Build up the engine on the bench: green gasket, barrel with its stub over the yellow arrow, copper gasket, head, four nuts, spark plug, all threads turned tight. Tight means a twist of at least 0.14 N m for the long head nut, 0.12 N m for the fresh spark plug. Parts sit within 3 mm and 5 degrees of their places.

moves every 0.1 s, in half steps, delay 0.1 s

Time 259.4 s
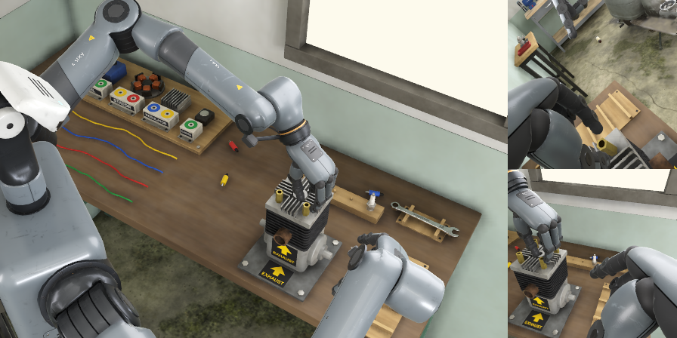C546 R546732423451582530552500586071t516487622i529605624m506544575r487540566e497732334 L530745474500600500422500562011t517473624i525435625m506456575r487460566e436684533

L487488541502434500500
L487496543500430500500
L489500543500430500500
L489500543500428500500e487478493
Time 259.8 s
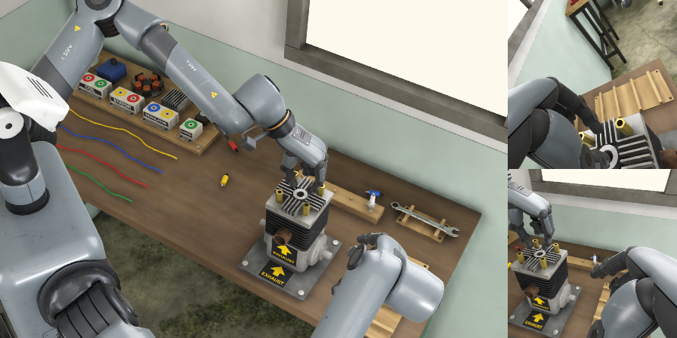C546 R545732423451582530552500586071t516487622i529605624m506544575r487540566e497732334 L528743483500600500401500517011t517473624i525435625m506456575r487460566e429674532

L489500541500428500500e495480488
L489500541500430500500e503484486
L489512537500438500500e509490487
L490524531500448502500
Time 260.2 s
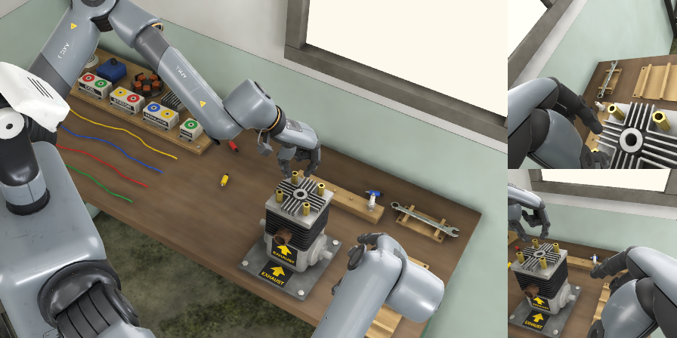C546 R545732423451582530552500586071t516487622i529605624m506544575r487540566e497732334 L525743492500600500406500465011t517473624i525435625m506456575r487460566e427670530

L495526518500468502500
L500522506
L500512500
hold
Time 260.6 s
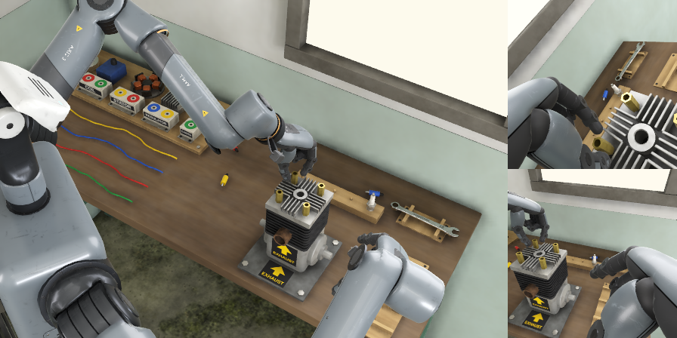C546 R546732423451582530552500586071t516487622i529605624m506544575r487540566e497732334 L524748495500600500415500447011t517473624i525435625m506456575r487460566e430671529

hold
hold
hold
L500502500500506500500t500496500i500503500
L498502500500510498500t500495500i500505500
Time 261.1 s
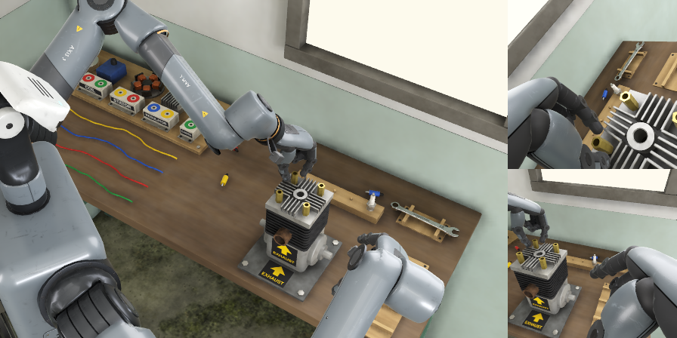C546 R546732423451582530552500586071t516487622i529605624m506544575r487540566e497732334 L524748495500600500415500448010t517472624i525435625m506456575r487460566e430671529

L498500502500508498500t500495500
Lt500495500i500505500
Lt500495500i500505500
Lt499500500i500505500
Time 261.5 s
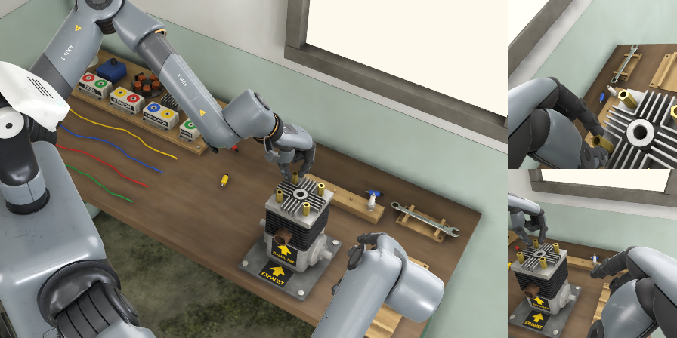C546 R545732423451582530552500586071t516487622i529605624m506544575r487540566e497732334 L524748496500600500412500452003t517467624i525440625m506456575r487460566e429672530

L500500500500502500500t501492497i500507497m500500499
L500500500500516500500t502482493i499516492m500500497r500500497
L500500500498532500500t504472488i498524487
L502498502498540500500i498525487m500500497r500500497e479504516
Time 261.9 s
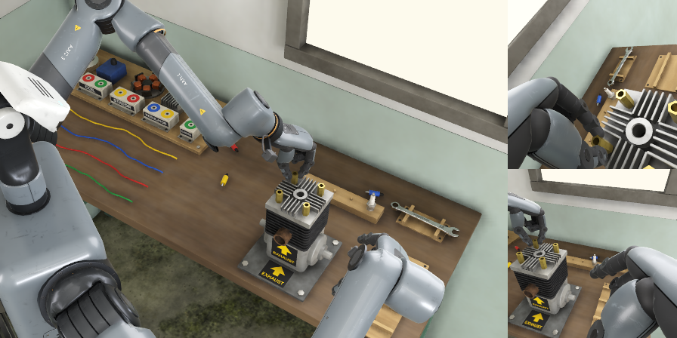C546 R546732423451582530552500586071t516487622i529605624m506544575r487540566e497732334 L524748495500600500408500460000t517465623i524443624m506456573r487460565e428672531

L502498502500542500500m500500497r500500497
L502498500500540500500m500500497r500500497
L502498500500538500500t502473488m500500497r500500497
L500498500500524500500m500500497r500500497
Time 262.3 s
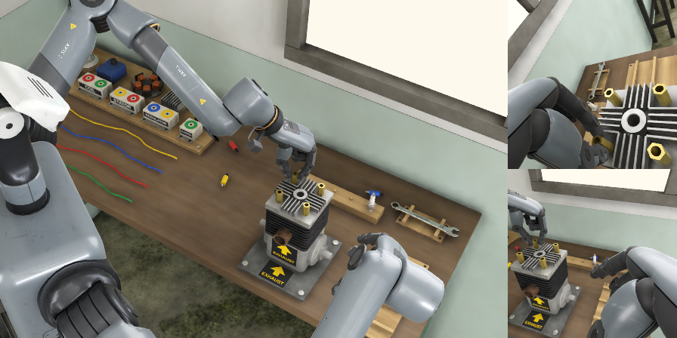C546 R546732423451582530552500586071t516487622i529605624m506544575r487540566e497732334 L525748496500600500401500489000t518466623i524442624m506456569r487460561e424674534

hold
Lt507479491i498525487m500500497r500499498
Lt507483493m500500497
Lt503493497r500499499
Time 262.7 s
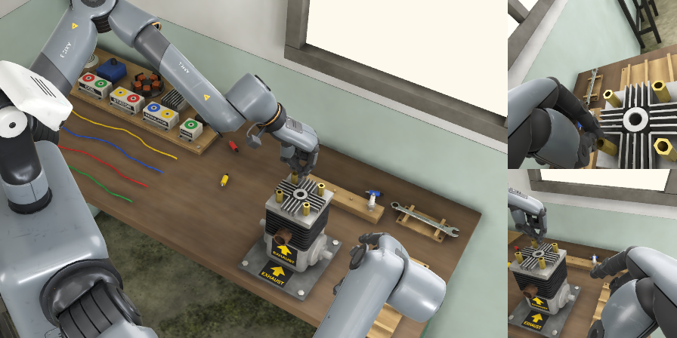C546 R546733423451582530552500586071t516487622i529605624m506544575r487540566e497732334 L526749496500600500400500496000t516447616i524448623m506456566r487459558e423674535

Li498521489m500499498r500499499
Lt503492497r500499499
Lr500499499
L489498493t504492496i498522488
Lt504491496i498523488
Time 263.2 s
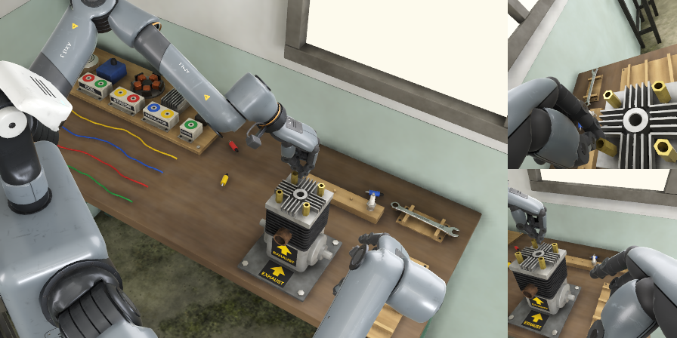C546 R546733423451582530552500586071t516487622i529605624m506544575r487540566e497732334 L526748496500600500400500496000t516446617i524448623m506454564r486458556e423674535

Li498523487
hold
Lt504491495i498524487
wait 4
Lm500501500
hold
hold
Lt505494498i498521489m500500498r500499499
Lt504501500i499513494r500499498
Lt503509503i500505499m500499498r500499498
Lt502513504i500500501m500501498
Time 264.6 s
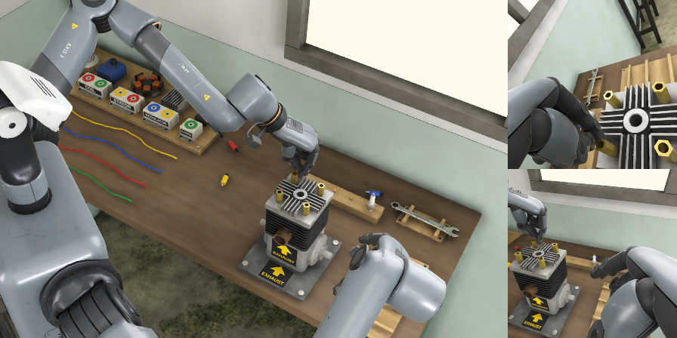C546 R546733423451582530552500586071t516487622i529605624m506544575r487540566e497732334 L526748496500600500400500496000t514446617i524448624m506454563r486457555e423674535

L496498498500500500500t502507503i500507498m500502502r500501503
Lt503497499i498518491m500502504r500501504
Lt505486494i498526485r500501503
Lm500500501
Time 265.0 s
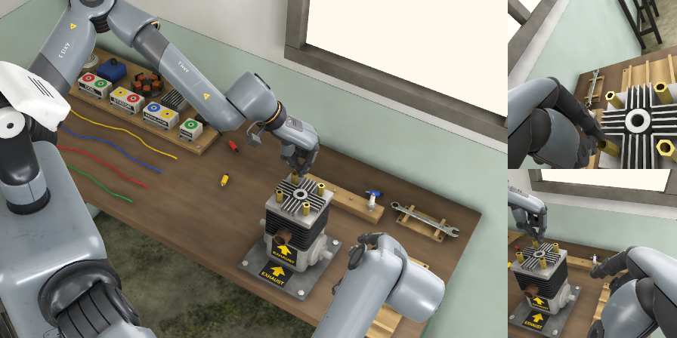C546 R546732423451582530552500586071t516487622i529605624m506544575r487540566e497732334 L526748497501600500400501496000t515450618i524448625m506455563r486457556e423674535

Lm500500499r500500499
Lt505489495m500500499
Lt504490494i498521488
Lt504492495i498519489
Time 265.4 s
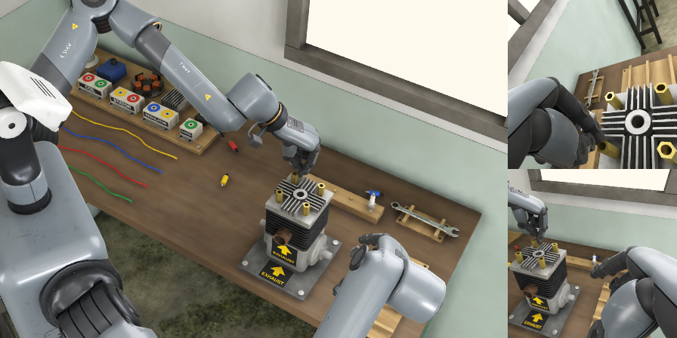C546 R546733423451582530552500586071t516487622i529605624m506544575r487540566e497732334 L527748497501600500400501496000t514446617i524451623m506455564r487458557e424674535

Lt502503499i499508496m500500502r500501503
Lt502519504i501491502m500501507r500502506
Lt500526505i501483504m500501509r500502508
Li502483503m500501508r500501506
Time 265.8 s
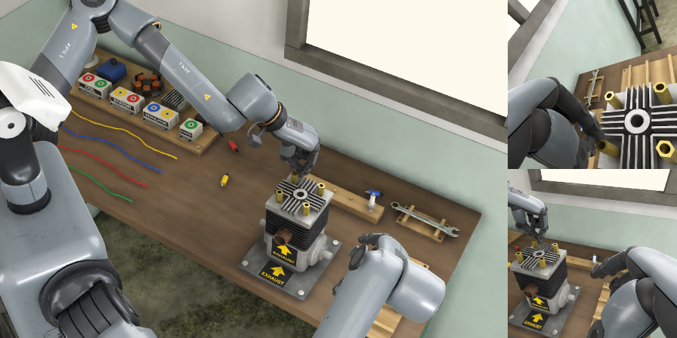C546 R546733423451582530552500586071t516487622i529605624m506544575r487540566e497732334 L526748496500600500400500496000t513451617i524449624m506455567r487459560e424674535

Lt501519504i501490501r500500504
Lt503509502i500498499
Lt502502501
Lt502498500
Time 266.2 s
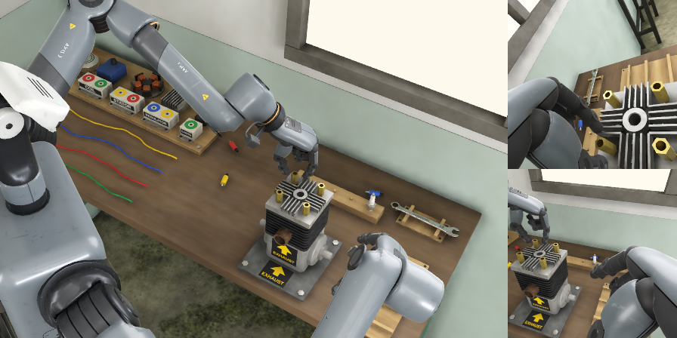C546 R546732423451582530552500586071t516487622i529605624m506544575r487540566e497732334 L525748496500600500400500496014t515476623i525434626m506456575r487460567e423674535

hold
hold
Lt500499501i500501500
Lt501499501i500501499
hold
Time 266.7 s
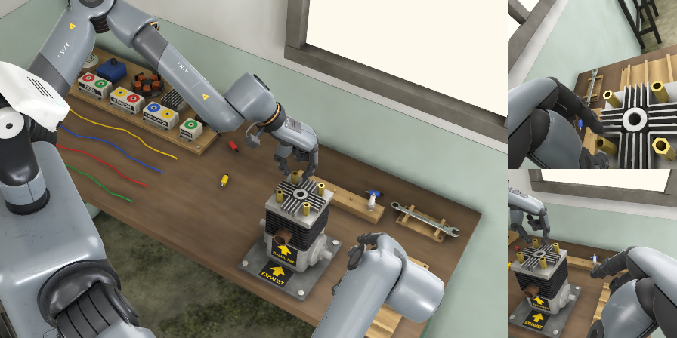C546 R546732423451582530552500586071t516487622i529605624m506544575r487540566e497732334 L525748496500600500400500496012t516473623i525434626m506456575r487460567e423674535

hold
hold
L498500498500494500500
L496502496500480500500
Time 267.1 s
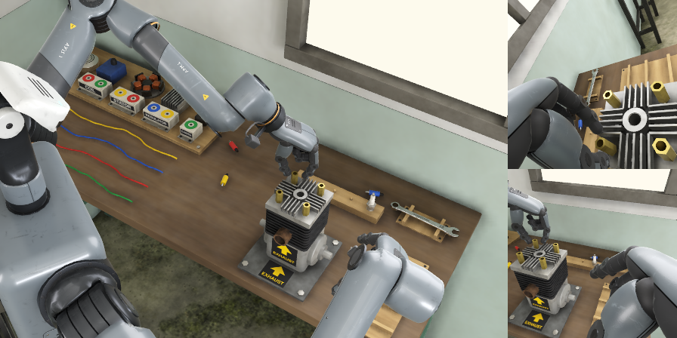C546 R546732423451582530552500586071t516487622i529605624m506544575r487540566e497732334 L525748496500600500400500495010t517472623i525435625m506456575r487460567e423674535

L496502494500466500500
L496500494500460500500
L498500498500460500500
L498500500500460500500e520488478
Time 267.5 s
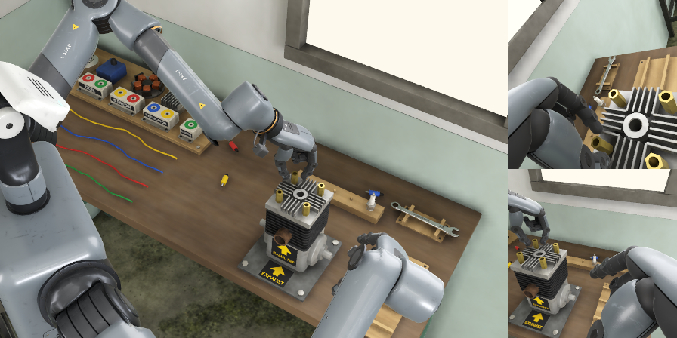C546 R546732423451582530552500586071t516487622i529605624m506544575r487540566e497732334 L525748495500600500405500470010t517472623i525435625m506456575r487460567e425674534

L498498500500468500500
L500500498500484500500
L500500500
hold
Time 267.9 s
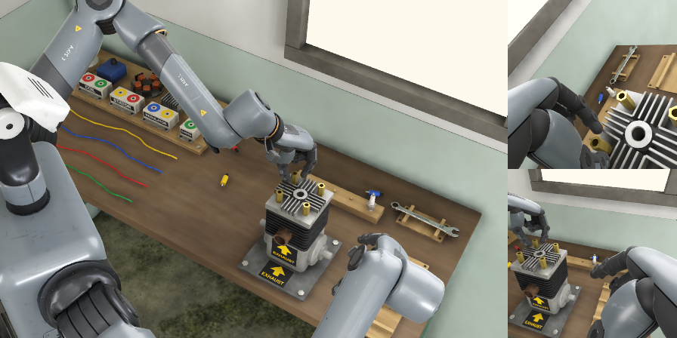C546 R546732423451582530552500586071t516487622i529605624m506544575r487540566e497732334 L524748495500600500412500453010t517472623i525435625m506456575r487460567e429672530

L500500500500500500500
L500500500
hold
Lt500496500i500504500
L500498500500502502500
L500498502t500496500i500504500
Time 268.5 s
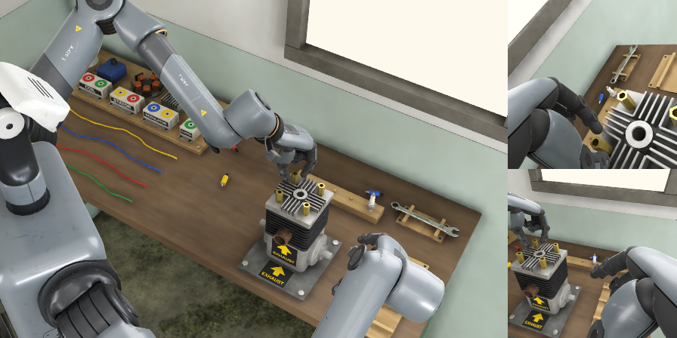C546 R546732423451582530552500586071t516487622i529605624m506544575r487540566e497732334 L524748495500600500412500453009t517472623i525436625m506456575r487460567e429672530

Lt500496500i500505500
Lt500496500
Lt500501500i500505500
Lt500499500i500502500
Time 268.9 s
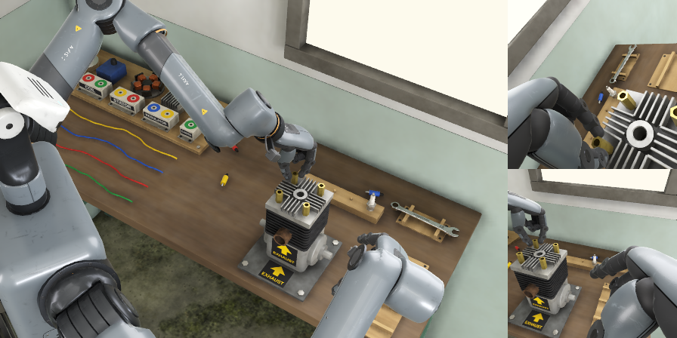C546 R546732423451582530552500586071t516487622i529605624m506544575r487540566e497732334 L524748495499600500412499453003t517468624i525441625m506456575r487460567e429672530

L500500500500508500500t501487496i499512495m500500499r500500498
L500500500500520500500t502476491i498521490m500500497r500500497
L500500500500518498500t502482494i499515493r500500497
L498500500500508498500m500500497r500500497
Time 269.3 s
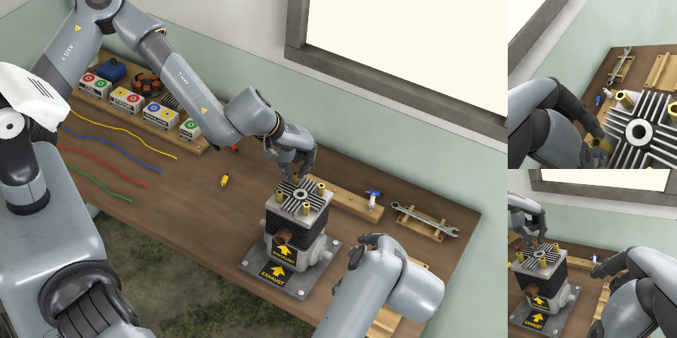C546 R546732423451582530552500586071t516487622i529605624m506544575r487540566e497732334 L525748495499600500408499460000t516467623i524444624m506456573r487460565e428672531

Lt503479492i499519491m500500497r500500497
Lt503476491i498523489m500500497r500500497
Lt504472488i498527486m500500497r500500497
L500498502500502500500t505468486i498530483m500500497r500500497
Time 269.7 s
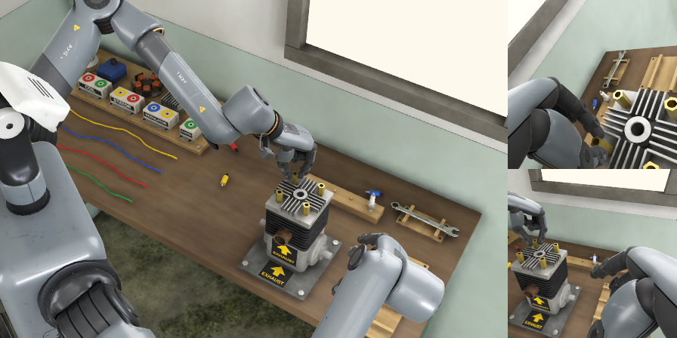C546 R546732423451582530552500586071t516487622i529605624m506544575r487540566e497732334 L524748495500600500407500463000t516466623i524443624m506456569r487460561e427673532

L500500500500512500500t505465483i497533480m500500497
L500500500500518500500m500500497r500499498
L500500500500512500500t506465483m500500497
Lm500499498r500499499
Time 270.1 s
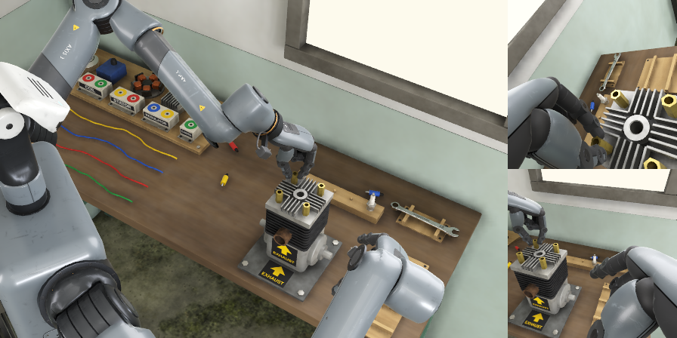C546 R546732423451582530552500586071t516487622i529605624m506544575r487540566e497732334 L525748495500600500405500470000t516465623i524444624m506456566r487459558e426673533

hold
Lr500499499
Lt505470487i498529484r500499499
Lt502487496i499513495
Lt500501500i500499500r500501501
L500500500r500501501
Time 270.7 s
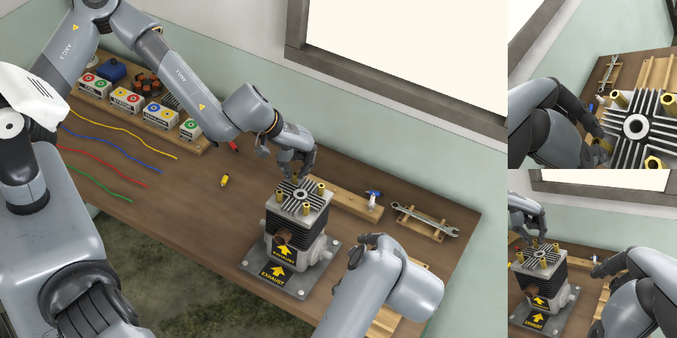C546 R546732423451582530552500586071t516487622i529605624m506544575r487540566e497732334 L525748495500600500404500471000t517466623i524443625m506455563r486458556e426673533

Lt499501500i500499500
Lt500502500i500499500
Lt500504500i500496500m500500501
Lt500510499i501489499m500501505r500501504
Lt500508500i501490500m500502507r500501505
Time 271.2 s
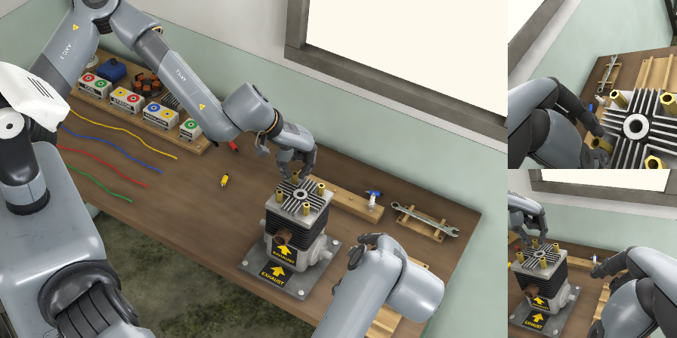C546 R546732423451582530552500586071t516487622i529605624m506544575r487540566e497732334 L525748495500600500404500471006t517470624i525440625m506455564r487459557e426673533

Lm500501507r500501506
Lm500500506r500500505
Lr500500504
L500498500
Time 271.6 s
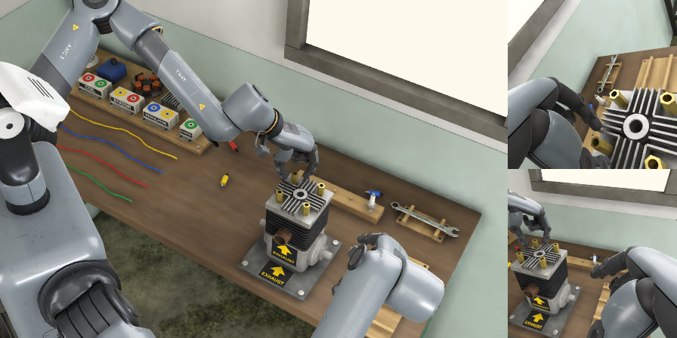C546 R546732423451582530552500586071t516487622i529605624m506544575r487540566e497732334 L525748495500600500404500471018t516478624i526430625m506457572r487460564e426674533

L500476500m500500501
L500450500e487476491
L498458500
L498482500
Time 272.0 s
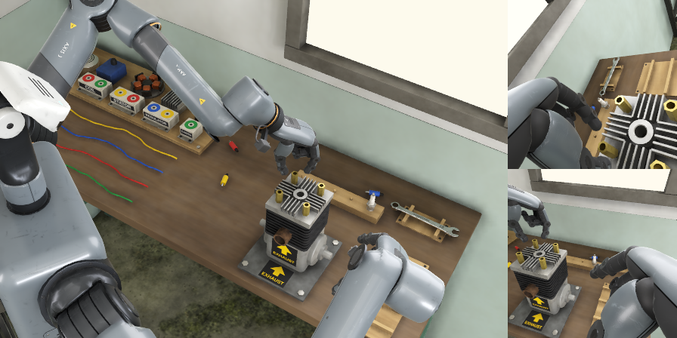C546 R546732423451582530552500586071t516487622i529605624m506544575r487540566e497732334 L525743495500600500404500471018t516478624i526430625m506457574r487460566e424671533

hold
hold
hold
hold
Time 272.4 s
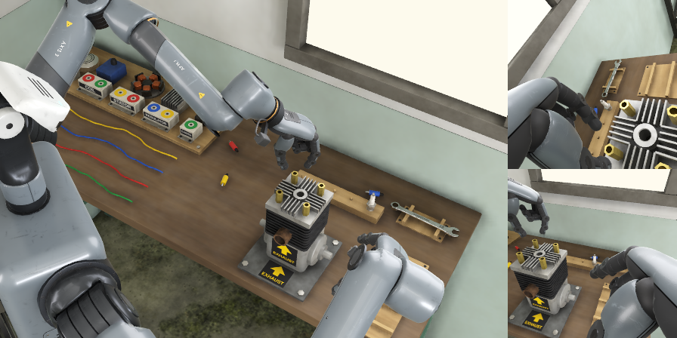C546 R546732423451582530552500586071t516487622i529605624m506544575r487540566e497732334 L525741495500600500404500471018t516478624i526430625m506457574r487460566e424670532

B503500500
B513500500
B525500500
B530500500
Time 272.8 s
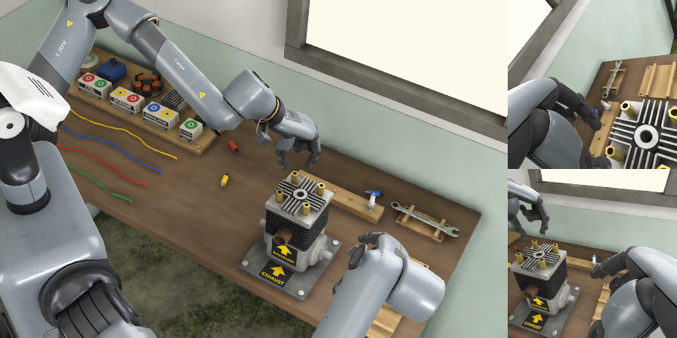C546 R547732424451582530552500586071t516487622i529605624m506544575r487540566e499732335 L526740496501600500404501471018t516478624i526430625m506457574r487460566e426670533

B523500501
hold
hold
hold
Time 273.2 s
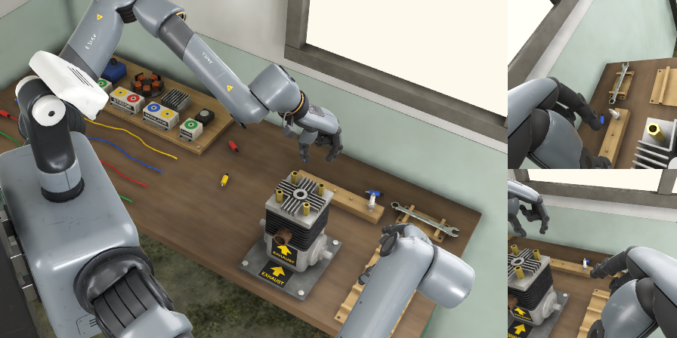C546 R558734430450582529552501586071t516487622i529605624m506544575r487540566e507732340 L537742502499600500404499471018t516478624i526430625m506457574r487460566e434670538

hold
hold
hold
hold
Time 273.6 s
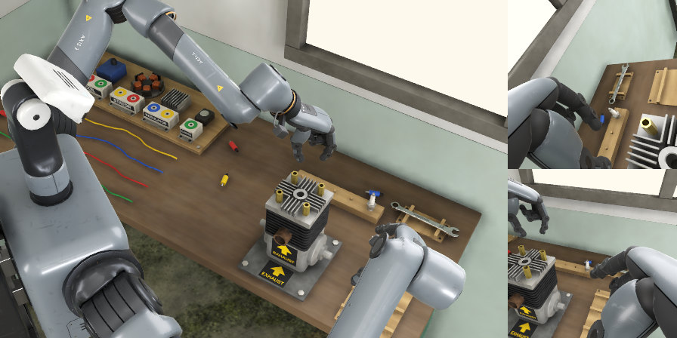C546 R555732428451582530552500586071t516487622i529605624m506544575r487540566e507732339 L534740500500600500404500471018t516478624i526430625m506457574r487460566e433670538

hold
hold
hold
L514502505500508500500
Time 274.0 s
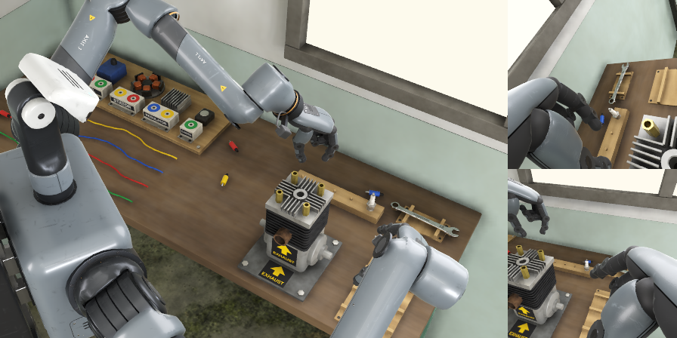C546 R555732428451582530552500586071t516487622i529605624m506544575r487540566e507732339 L534740501500600500404500471018t516478624i526430625m506457574r487460566e434670538

L529502510500516500500
L541500513500524498500
L549500514498532496500
L555500516498536496500
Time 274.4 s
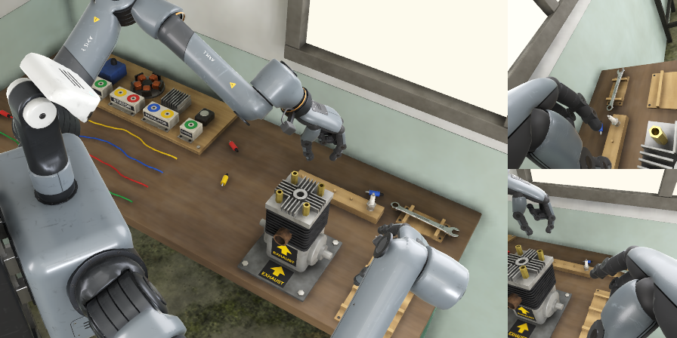C546 R555732429451582530552500586071t516487622i529605624m506544575r487540566e507732339 L540741503500600500402500482018t516478624i526430625m506457574r487460566e436672538

L558504518500536498500
L560510517500534498500e539530491
L562518517498534496500e543540491
L564534519500534496500
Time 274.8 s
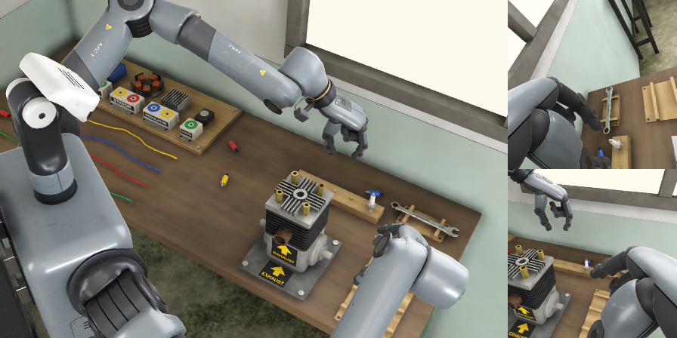C546 R555732429451582530552500586071t516487622i529605624m506544575r487540566e507732339 L553742506502600499400502509018t516478624i526430625m506457574r487460566e443679537

L566552521500530496500
L558572520500522498500
L545586517502512498500
L537592513e540562473
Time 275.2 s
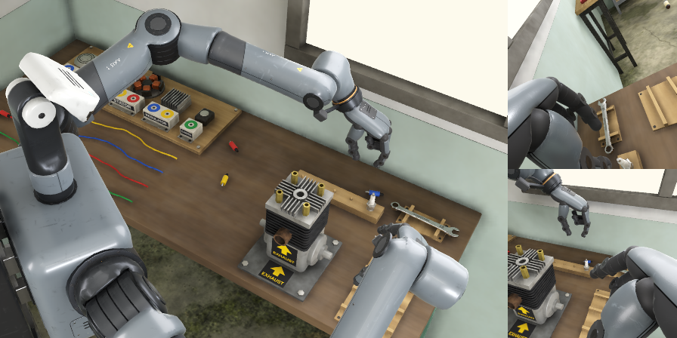C546 R555732429451582530552500586071t516487622i529605624m506544575r487540566e507732339 L567753510502600497405503531018t516478624i526430625m506457574r487460566e455694534

L531590512e536556469
L523584510
L517578507
L508568503
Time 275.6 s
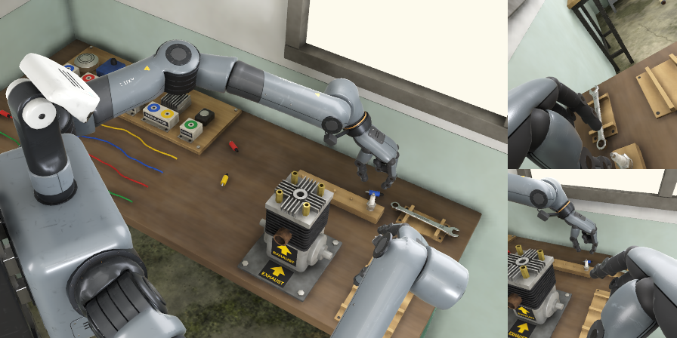C546 R555732429451582530552500586071t516487622i529605624m506544575r487540566e507732339 L574773513503600498406504533018t516478624i526430625m506457574r487460566e463708527

L502556502
L500542502
L500530500
L500514500
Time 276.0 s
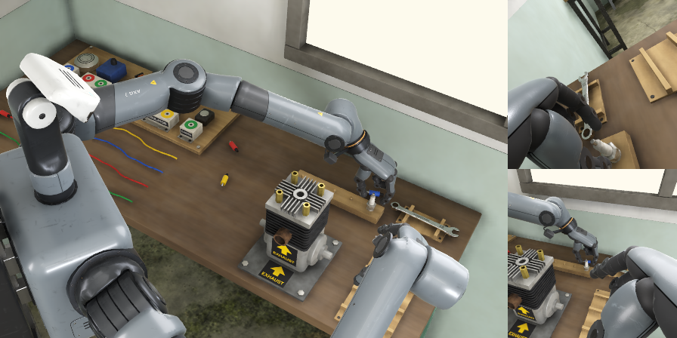C546 R555732429451582530552500586071t516487622i529605624m506544575r487540566e507732339 L575785513503600498406504533018t516478624i526430625m506457574r487460566e465716524

L500504500
hold
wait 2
L500502500
L500510502
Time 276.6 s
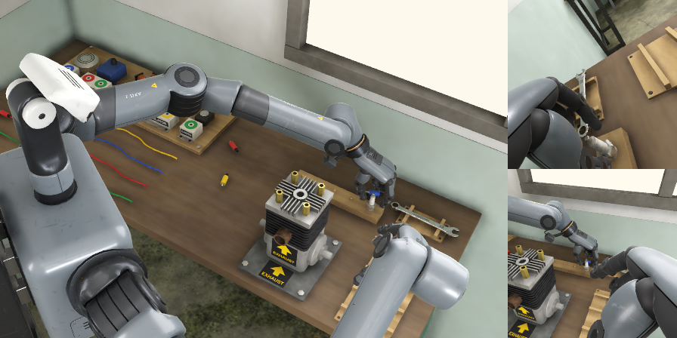C546 R555732429451582530552500586071t516487622i529605624m506544575r487540566e507732339 L575788514504600498406504533018t516478624i526430625m506457574r487460566e465718524

L498520504498500500500
L498522504
L500516500
L500510500
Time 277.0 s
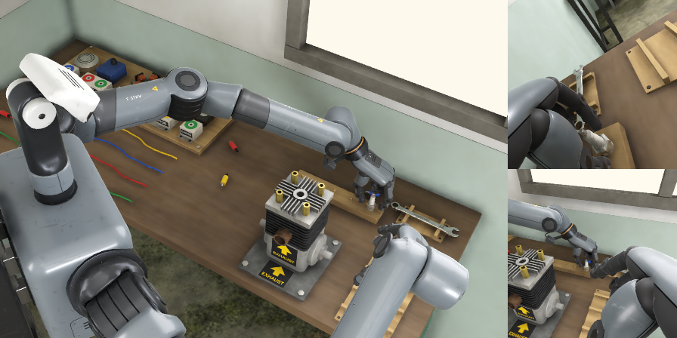C546 R555732429451582530552500586071t516487622i529605624m506544575r487540566e507732339 L575791514503600497405504532018t516478624i526430625m506457574r487460566e466720523

hold
L500498500
hold
Lt501497500i500502500
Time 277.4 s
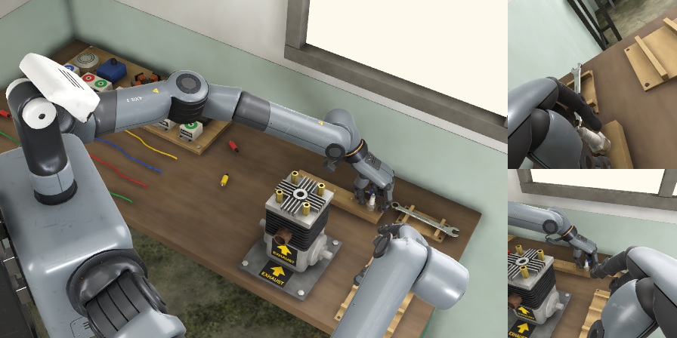C546 R555732429451582530552500586071t516487622i529605624m506544575r487540566e507732339 L575792514503600497406504533018t516478624i526430625m506457574r487460566e466721522

L500500500t500495500i499505500
Lt500495500
Lt500495500i500505500
Lt500496500i499505500
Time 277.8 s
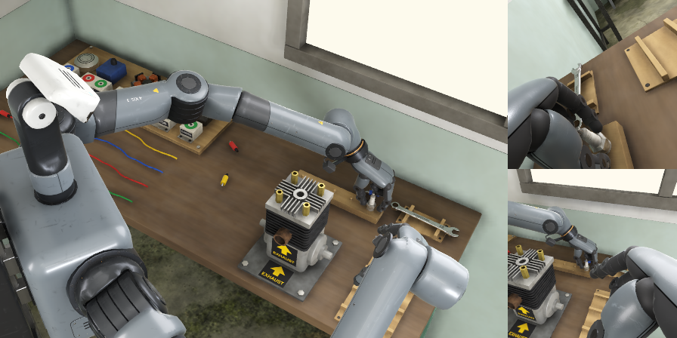C546 R555732429451582530552500586071t516487622i529605624m506544575r487540566e507732339 L575792514503600497406504533012t517474624i525434625m506457574r487460566e466721522

Lt500496500i499505500
Lt500501500i499505500
Lt501495498i500505498
Lt501489497i499510496m500500497r500500497
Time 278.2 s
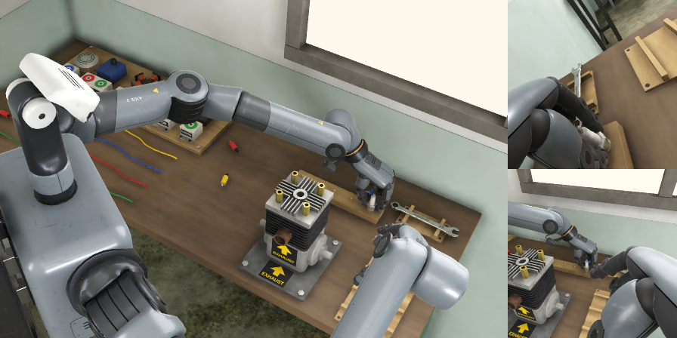C546 R555732429451582530552500586071t516487622i529605624m506544575r487540566e507732339 L575792514504600497406504532007t517471624i525438626m506457574r487460566e466721522

Lt502482495i499513494
Lm500500497r500500497
L500492500i499514495m500500497r500500497e500490500
L500486500t504485496m500500497r500500497e500486502
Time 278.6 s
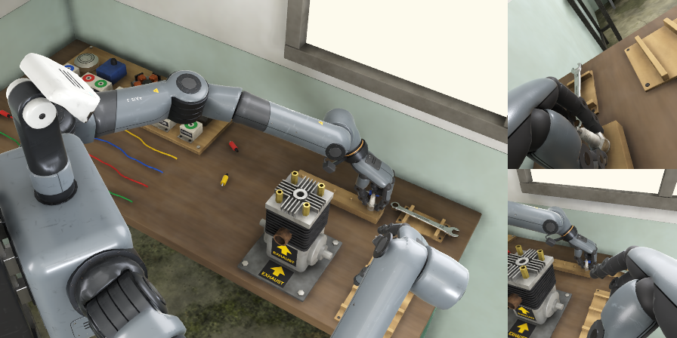C546 R555732429451582530552500586071t516487622i529605624m506544575r487540566e507732339 L575793514503600497406504532005t515469623i525439624m506457572r487460564e466721522

L500478500m500500497r500500497e500482504
L500470500e495480508
L500444500m500500497r500499497e493466515
L500420500
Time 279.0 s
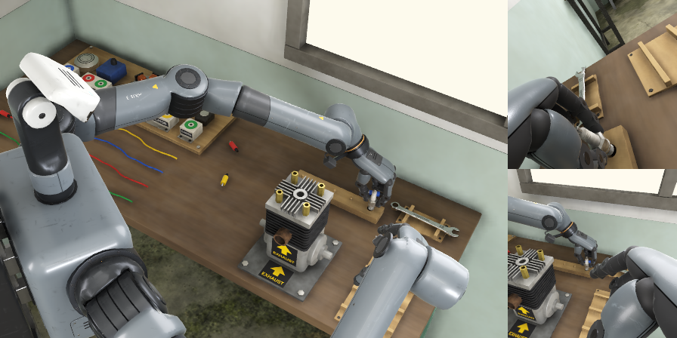C546 R555732429451582530552500586071t516487622i529605624m506544575r487540566e507732339 L575788514504600497405504532005t515469623i525439625m506457568r487460560e466717523

L500402500m500500497
L498398500m500499498r500499499
L498396500e492448507
L498396498e494446500
